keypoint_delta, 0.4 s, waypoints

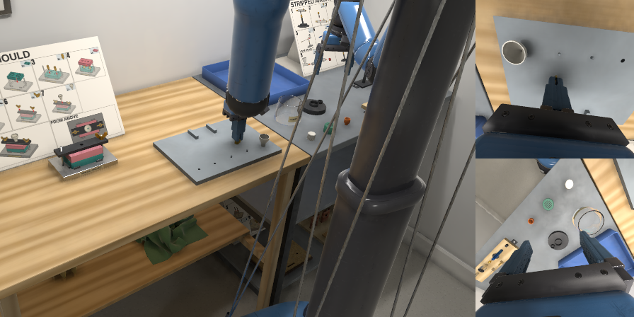R 369 646 1505, 0 100 0, -99 0 -16, 94. L 77 803 1309, 0 100 0, -83 0 -56, 3. Base. Camera 844, 5 56 83, 100 -10 0

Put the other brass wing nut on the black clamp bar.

R500500500 L487454494505501501494501501 B500500500
